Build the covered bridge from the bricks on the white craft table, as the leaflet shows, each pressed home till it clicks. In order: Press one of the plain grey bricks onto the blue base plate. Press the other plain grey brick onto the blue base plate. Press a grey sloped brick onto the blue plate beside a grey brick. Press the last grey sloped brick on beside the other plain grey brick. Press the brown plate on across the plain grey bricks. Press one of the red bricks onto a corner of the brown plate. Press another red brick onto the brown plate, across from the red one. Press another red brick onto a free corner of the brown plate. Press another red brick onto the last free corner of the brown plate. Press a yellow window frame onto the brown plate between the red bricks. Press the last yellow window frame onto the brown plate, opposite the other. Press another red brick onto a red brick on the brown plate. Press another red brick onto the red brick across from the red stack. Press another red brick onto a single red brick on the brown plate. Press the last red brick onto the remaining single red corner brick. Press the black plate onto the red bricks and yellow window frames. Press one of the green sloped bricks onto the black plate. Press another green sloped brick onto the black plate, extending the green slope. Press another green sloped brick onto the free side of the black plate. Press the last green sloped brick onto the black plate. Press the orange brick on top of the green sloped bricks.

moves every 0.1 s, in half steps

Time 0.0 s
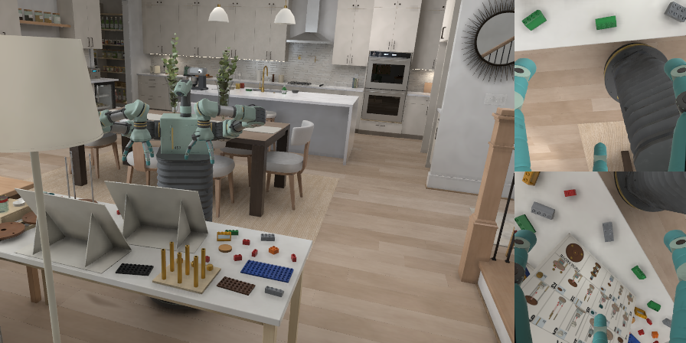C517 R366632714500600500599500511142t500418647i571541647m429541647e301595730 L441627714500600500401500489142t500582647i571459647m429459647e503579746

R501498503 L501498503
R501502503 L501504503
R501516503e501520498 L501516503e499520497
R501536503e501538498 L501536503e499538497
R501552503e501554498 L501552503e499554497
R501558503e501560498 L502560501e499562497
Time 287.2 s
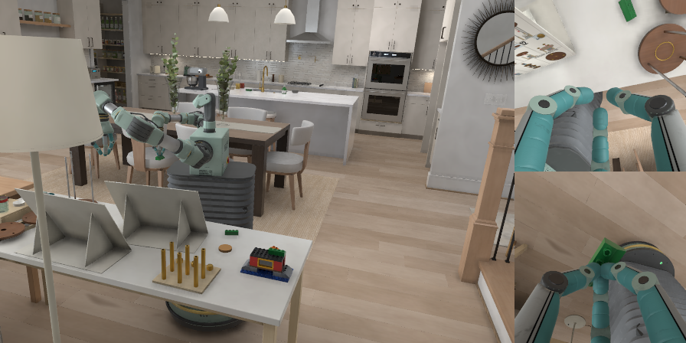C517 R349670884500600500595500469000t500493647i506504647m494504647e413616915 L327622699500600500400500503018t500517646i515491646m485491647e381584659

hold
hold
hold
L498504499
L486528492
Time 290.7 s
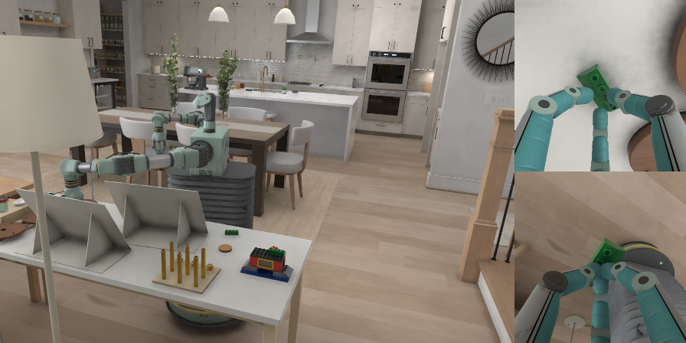C517 R349670883500600500595500469000t500493647i506504647m494504647e412616915 L293698684500600500400500502018t500517646i515491646m485491647e360626666

L503504499
hold
hold
hold
Lt500496500i497502500m504502500
Lt500495500i496502500m505503500
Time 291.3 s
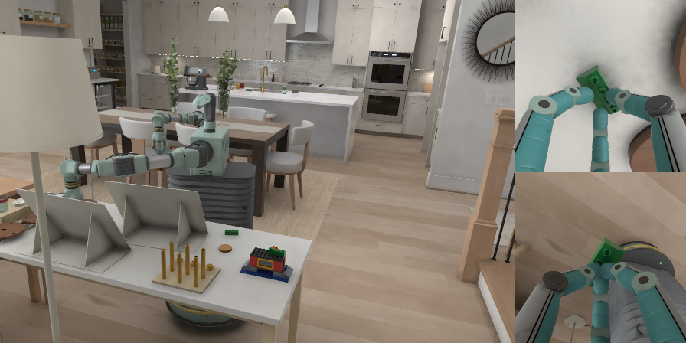C517 R349670883500600500595500469000t500493647i506504647m494504647e412616915 L293698684500600500400500502017t500516646i515492646m486492647e360627666

L503498499t500495500i496502500m505503500
Lt500495500i496502500m505503499
Lt500495500i496502500m505503499
Lt500495500i496503500m505503500
Lt500495500i496503500m504502500
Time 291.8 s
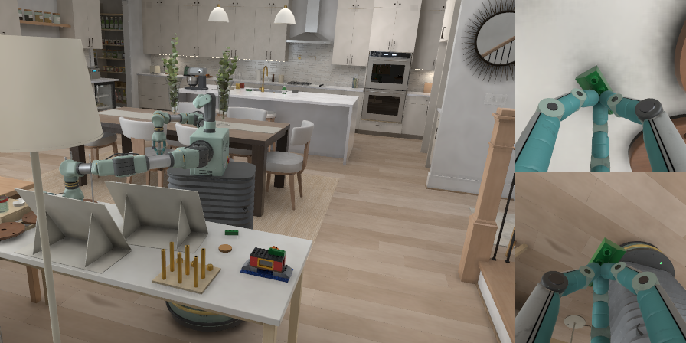C517 R349670883500600500595500469000t500493647i506504647m494504647e412616915 L293699684500600500400500502001t500508647i509495647m493496647e360627666

Li496503500m504502500
Lt500498499i498501499m503502498
Lt500495497i494504496m507505496
Lt500492495i490506493m511507493
Lt500490494i489507492m512508491
L502498501m512507492
hold
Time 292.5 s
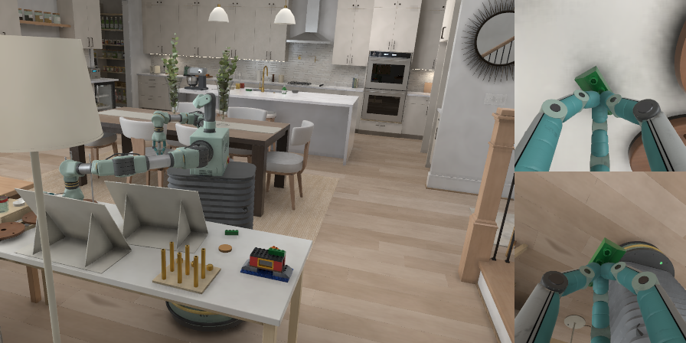C517 R349670883500600500595500469000t500493647i506504647m494504647e412616915 L293699684500600500400500502000t500507647i507496646m495496647e360627666

Lm511507493
hold
R500496496500498500500 L503494499
R488496474500490500500 L506476501
R472496446500478500500 L512454503
R453496412500458500500 L537432513
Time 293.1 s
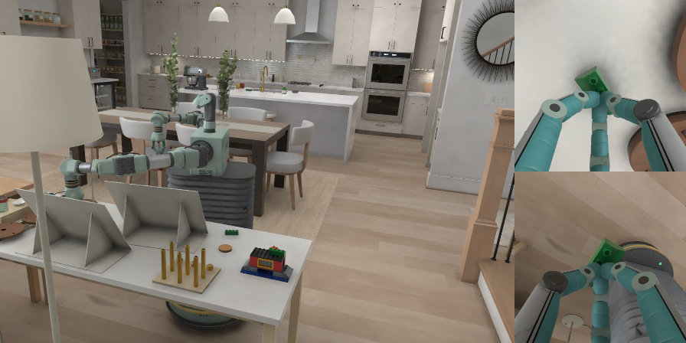C517 R348670880500600500596500473000t500493647i506504647m494504647e410615914 L293696685500600500400500502000t500507647i507495646m495496647e361626666

R441498389500440500500 L563420524
R435498376500426500500 L593414536
R432498369500418500500 L613414546
R432496369499418502500 L624416550
R433496372499422502500 L626420551
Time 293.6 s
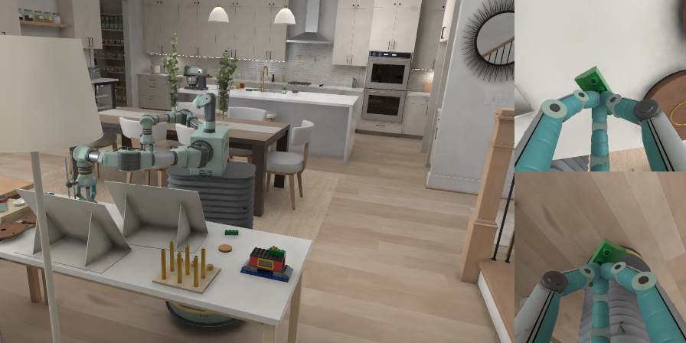C517 R335670858500600500598500519000t500493647i506504647m494504647e390611902 L309681691499600500400499502000t500507647i507495646m495496647e371617656

R441496386499436502500 L617430546
R451498404499450502500 L600440540
R467498435500470500500 L569460526
hold
hold
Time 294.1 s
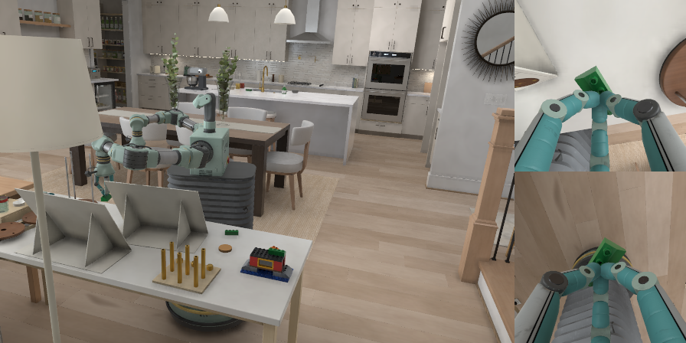C517 R326670840500600500587500549000t500493647i506504647m494504647e376609890 L326671698499600500400499502000t500507647i507495646m495496647e378613650

R499498497499498502500
R502498501 L503496502
hold
hold
hold
R503498502
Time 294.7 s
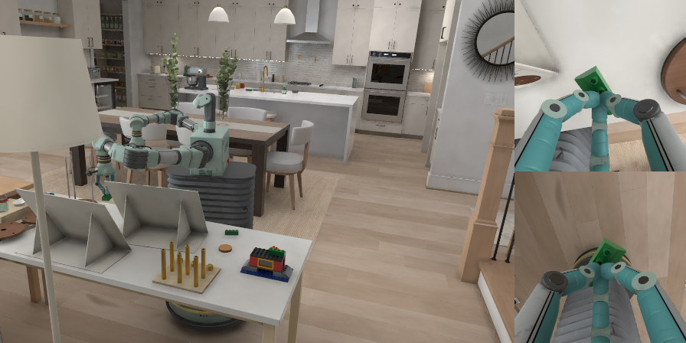C517 R325670840499600500587501550000t500493647i506504647m494504647e376609890 L327670698500600500400500502000t500507647i507495646m495496647e378613650

R502498504
hold
hold
hold
hold
B498499500
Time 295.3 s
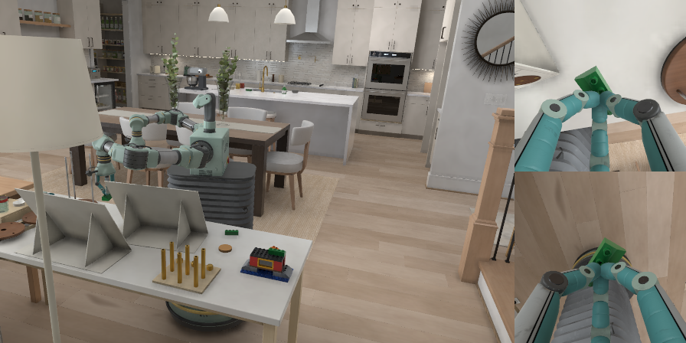C517 R326670840499600500587501550000t500493647i506504647m494504647e376609890 L327670698500600500400500502000t500507647i507495646m495496647e378613650

B494494501
B486487503
R507496504500500500500 B479480505
B471474507
B465467508
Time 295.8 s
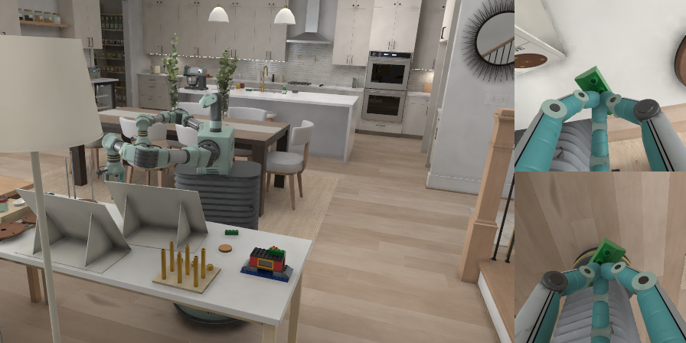C517 R335670847500600500586500551000t500493647i506504647m494504647e384609896 L338670705500600501400500500000t500507647i507495646m495496647e389612656

B460462509
B456458510
B452455511
B449453512
B448451512
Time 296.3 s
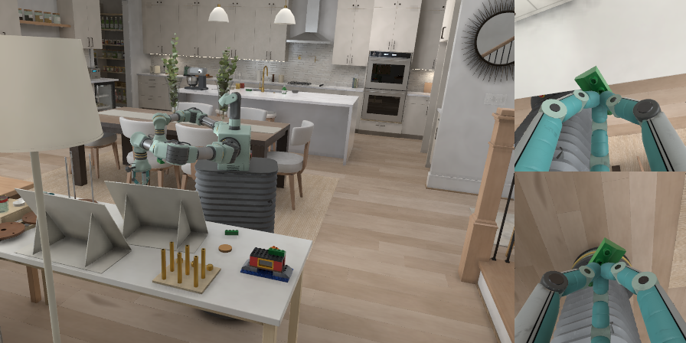C517 R358670864500600500584500554000t500493647i506504647m494504647e403609914 L367670722500600500400500496000t500507647i507495646m495496647e418613674

B447451512
B448451512
B450453512
B453455511
B456459510
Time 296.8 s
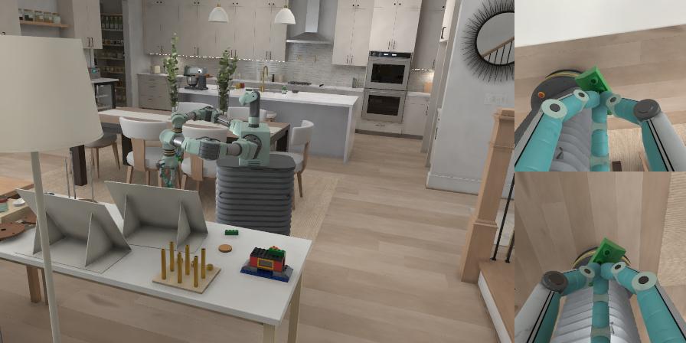C517 R380670881500600500582500557000t500493647i506504647m494504647e425609935 L394670740500600500400500492000t500507647i507495646m495496647e450613696

B461464509
B467469507
B473475506
B480481505
B487488503
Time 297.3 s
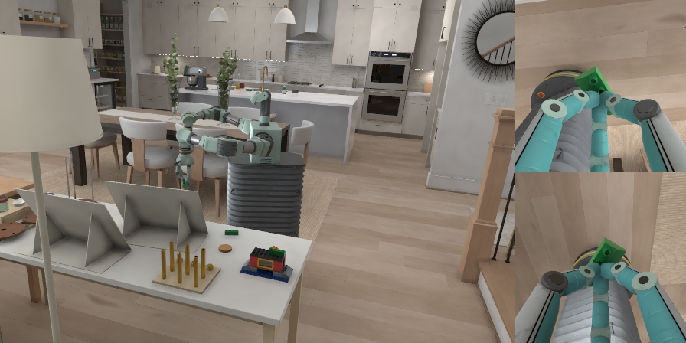C517 R395670894500600500580500560000t500493647i506504647m494504647e438609948 L413670753500600500401500490000t500507647i507495646m495496647e469613710

L499500497500500500500
B497503501
B494510502
L505498496 B487517504
B481523505
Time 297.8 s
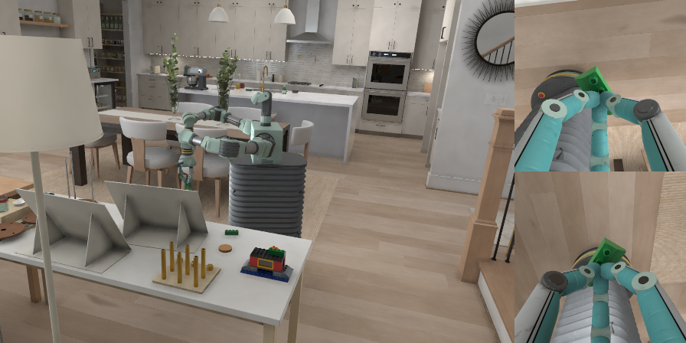C517 R397671891500600500580500560000t500493647i506504647m494504647e441609946 L415671750500600500401500489000t500507647i507495646m495496647e474613708

B476529506
B471535507
B467541509
B463546510
B460549511
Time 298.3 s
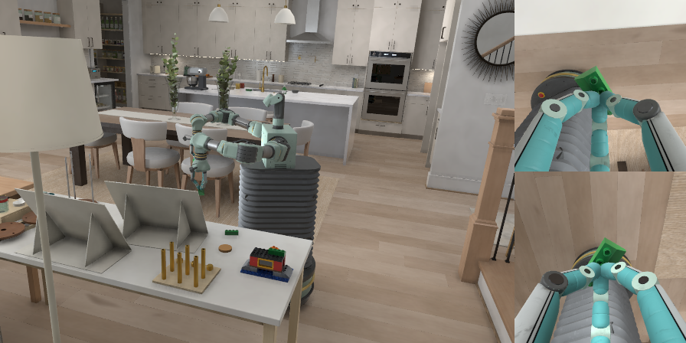C517 R415670866500600500578500563000t500493647i506504647m494504647e455609926 L438670726500600500401500486000t500507647i507495646m495496647e494613688

B457552512
B456555512
B454557512
B453558512
B453557513
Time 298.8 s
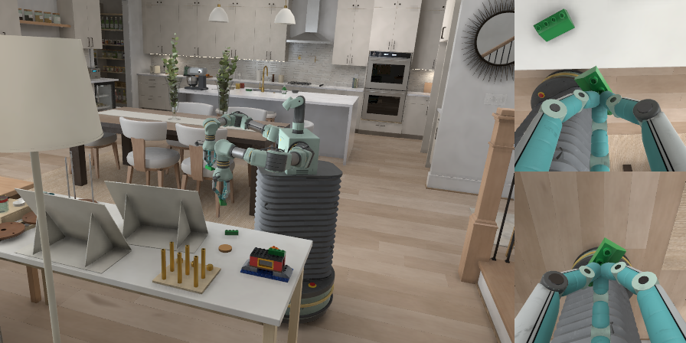C517 R439670833500600500575500566000t500493647i506504647m494504647e476609895 L469670695500600500402500482000t500507647i507495646m495496647e526613660

B454556513
B456555512
B458553511
B461549511
B464544510
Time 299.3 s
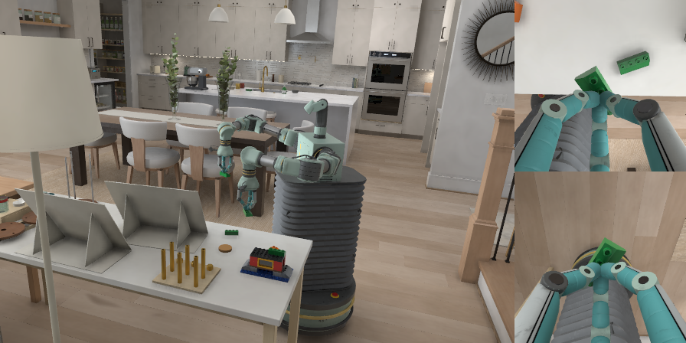C517 R463670804500600500572500569000t500493647i506504647m494504647e498609867 L499670666500600500403500478000t500507647i507495646m495496647e557613634

B467540509
B472535507
B477529506
B482522505
B487516504
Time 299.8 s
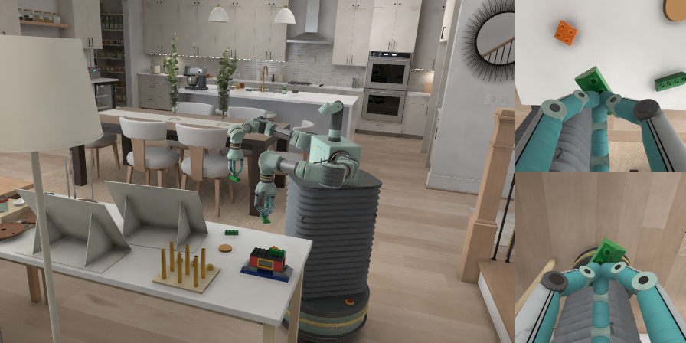C517 R478670787500600500571500571000t500493647i506504647m494504647e512609850 L516670651500600500403500475000t500507647i507495646m495496647e577613619

B493509502
B497504501
B497506501
B493513502
B487521504
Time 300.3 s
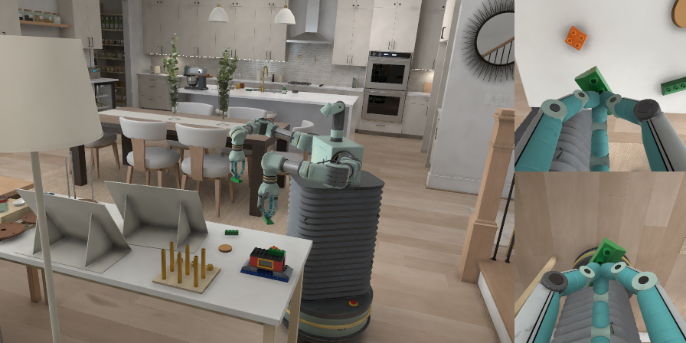C517 R480671784500600500570500571000t500493647i506504647m494504647e516609845 L520670647500600500403500475000t500507647i507495646m495496647e582613615

B482529506
B479536507
Lt500492496i491506495m509506494 B475542508
Lt500493496i493505495m507505495 B472547510
B469552511
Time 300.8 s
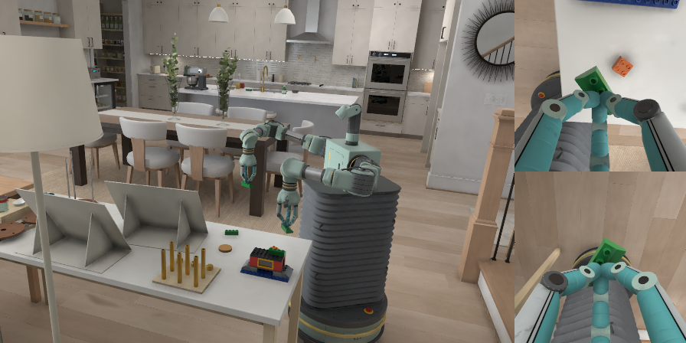C517 R497670761500600500568500573000t500493647i506504647m494504647e528609826 L540670626500600500404500472000t500507647i507495646m495496647e602613597

B467556511
Li493505496 B464559512
Lt500493497 B463562512
B462563513
B462563513
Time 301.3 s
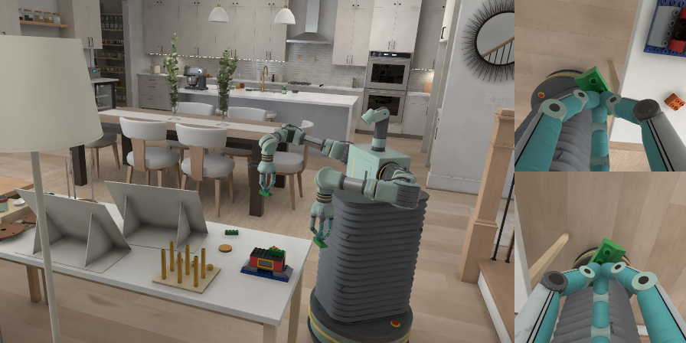C517 R522670729500600500565500576000t500493647i506504647m494504647e550609796 L571670596500600500405500468000t500507647i507495646m495496646e633613571

B462563513
B463562512
Lm508506495 B464559512
Lt500493496 B466555511
Li492505495 B469552510
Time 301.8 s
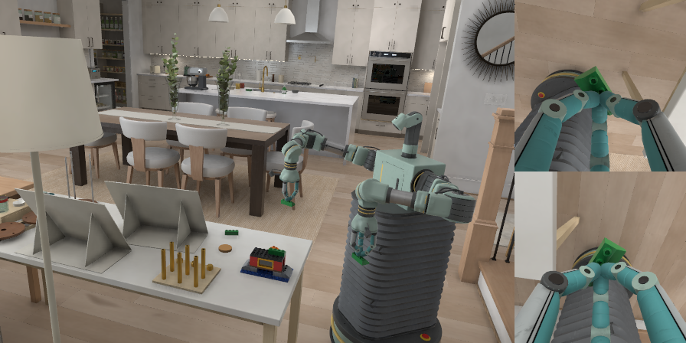C517 R545670701500600500562500579000t500493647i506504647m494504647e573609767 L600670570500600500407500464000t500507647i507495646m495496646e666613545

B473547509
Lt500492496m509506495 B476541509
B479534507
Li491506495m509506494 B483528506
B488521504
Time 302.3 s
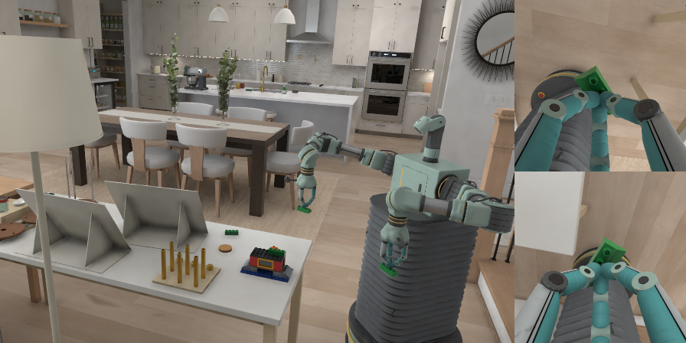C517 R564670681500600500559500580000t500493647i506504647m494504647e589609748 L622670552500600500408500461000t500507647i507495646m495496647e687613529

Lm510507494 B493513503
Li491506494
B505500502
Lt500491495i490506494m510507493 B514497504
B525495507
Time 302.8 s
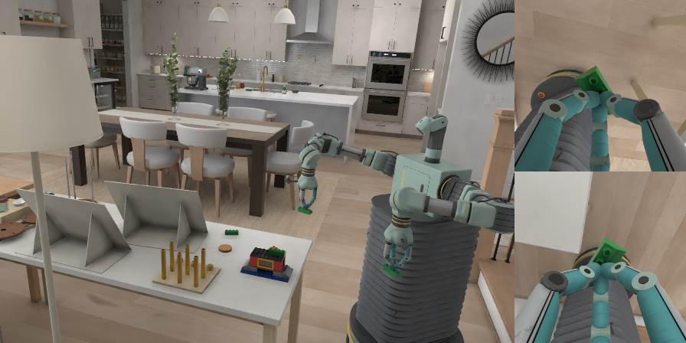C517 R562670678499600500559500581000t500493647i506504647m494504647e589609744 L622670549499600500408499460000t500507647i507496646m495496647e689612526

B534494510
Lm511507493 B542494512
Lt500490495 B549493514
B553492515
B554491516
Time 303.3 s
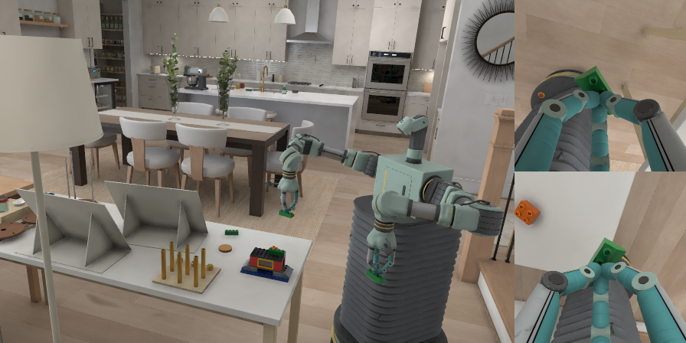C517 R538670665500600500555500584000t500493647i506504647m494504647e563609734 L604671540500600500410500456000t500507647i507495646m495496647e674613521

B553491515
Li489507493 B551491515
B547492514
B540494512
B532495509
